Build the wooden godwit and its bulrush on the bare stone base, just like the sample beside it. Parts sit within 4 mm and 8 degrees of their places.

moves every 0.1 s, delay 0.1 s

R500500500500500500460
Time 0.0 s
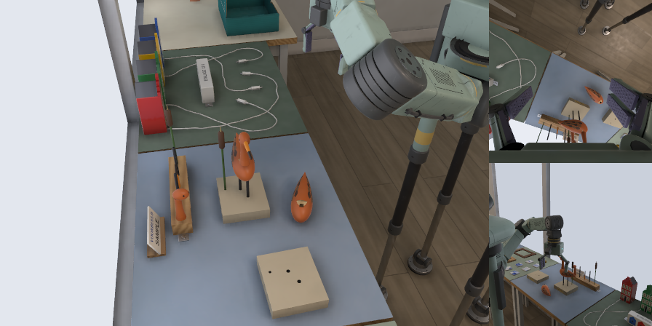C541 R542623487500600500558500418120e548586400

R494502497500498500460
R485504494500495500460
R474507489500490500460
R465511485500485500460
R462514484500482500460
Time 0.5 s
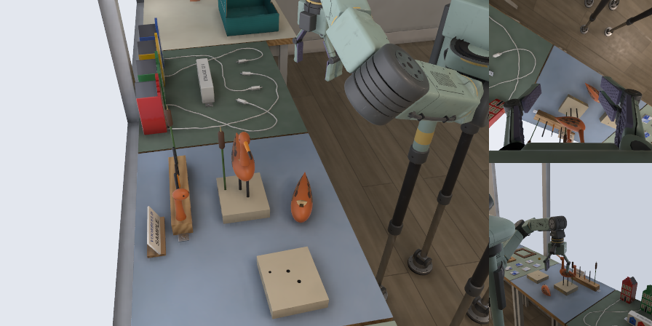C541 R534625484500600500566500425094e549588399

R462514485500481501460
R463513486500481501460
R466512487500481501460
R468511487500481501460
R468510488500481501468
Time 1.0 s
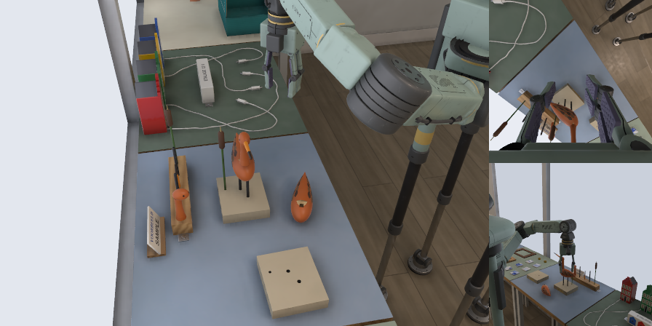C541 R514632478500600500588500453048e549590396

R469510489500481501500
R470510489500481501500
R470509488500481500500
R469509488500481500500
R470510489500481501500
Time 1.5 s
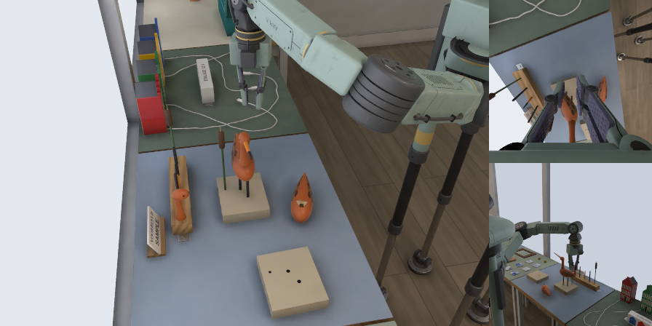C541 R497637472501600500599499486021e548591398

R470510488499481501500
R470510488500482501500
R468510488500481501500
R468511487500481500500
R468510487500481500500
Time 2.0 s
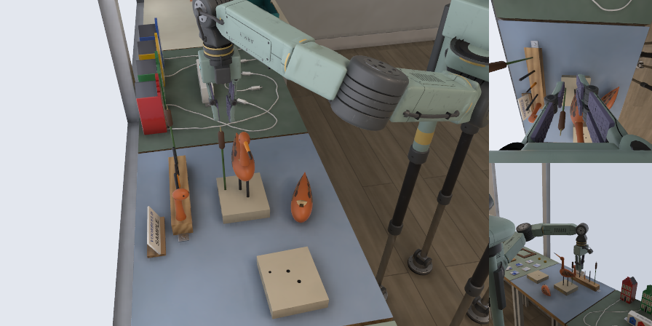C541 R480643466500600500598500522021e544593402

R465511487500481501500
R463512486499481501500
R463514485499482501500
R464514486500484501500
R470512488500488501500
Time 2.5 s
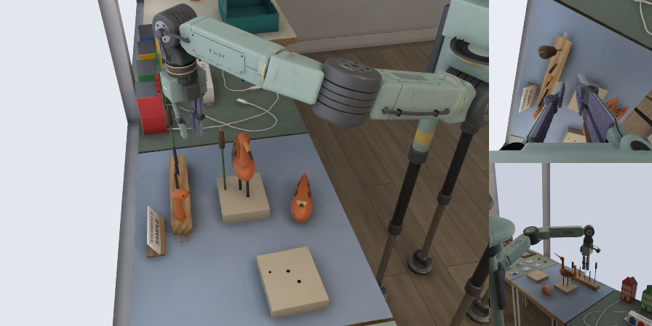C541 R460650460501600500584500554021e537597410

R479509492500492501500
R488506496500495501500
R495503499
R499502500
R500502500
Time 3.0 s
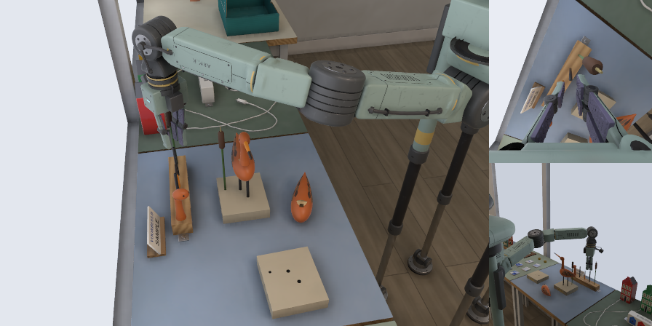C541 R452653457500600500577500563021e532601416

hold
hold
hold
R500505501499501500500
R500510501
R500515500
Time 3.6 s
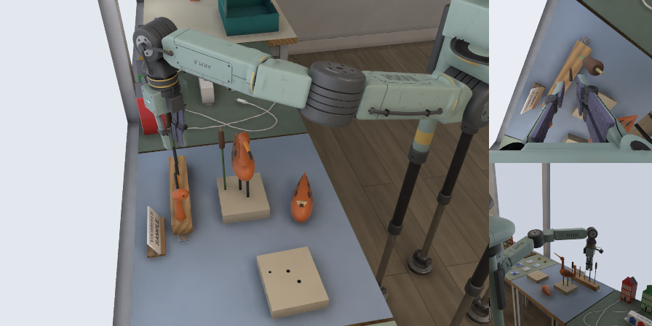C541 R452654457500600500578500563021e532601416

R500517499
R500515500
R500511501
R501507500
R500504500
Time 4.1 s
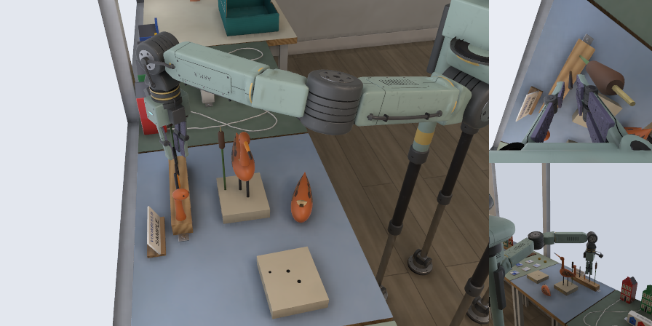C541 R452662457500600499578501562021e532605415

R500502500
hold
hold
R500499500500500500479
hold
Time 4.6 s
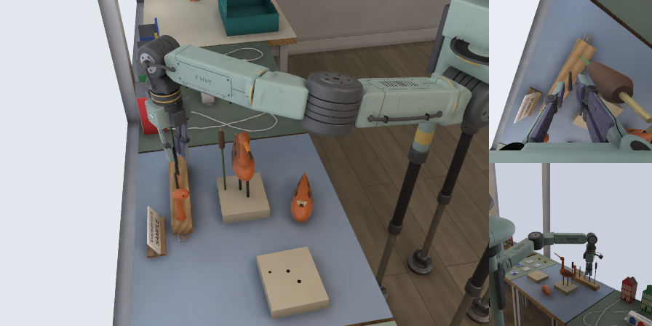C541 R452663457500600499578501562021e532605414

hold
hold
hold
hold
hold
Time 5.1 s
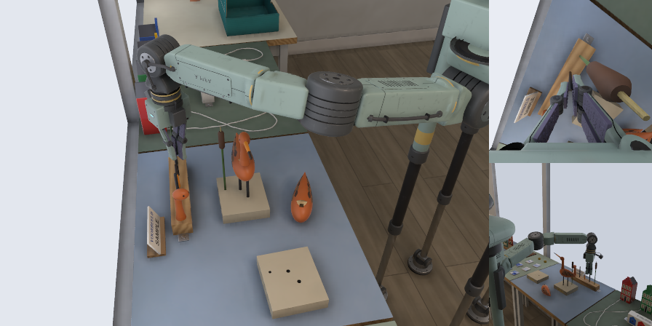C541 R452663457500600499578501562006e532605415

hold
hold
hold
R500498500
R500495500
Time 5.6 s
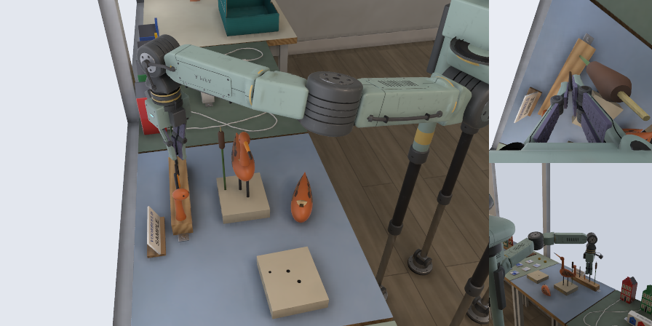C541 R452663457500600499578501562005e532605415

R500491500
R500489500
R500487500
R500485500
R500483500
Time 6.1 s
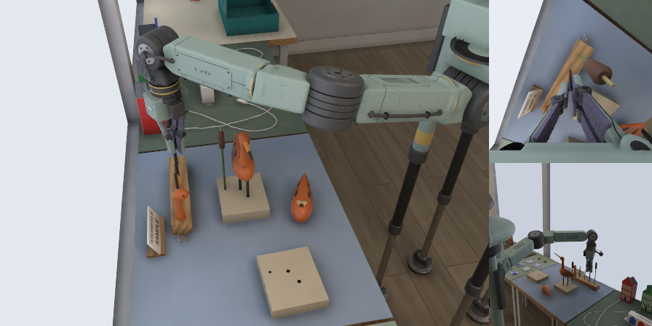C541 R452658457500600499578501562005e532603415

R501483500
R506486497
R512489492
R521488482
R528485474
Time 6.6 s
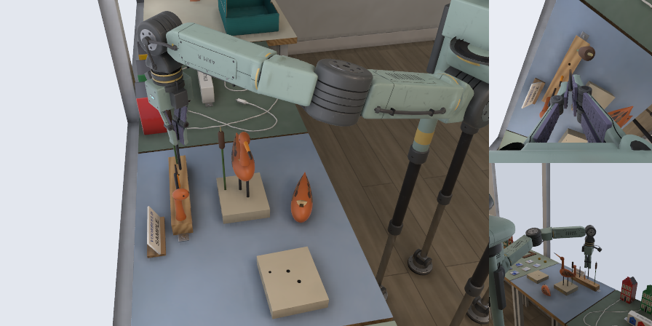C541 R456650455499600499578501562005e534599413

R531484465
R530484460501499499500
R528486457
R526487454501499500500
R524489452501499500500
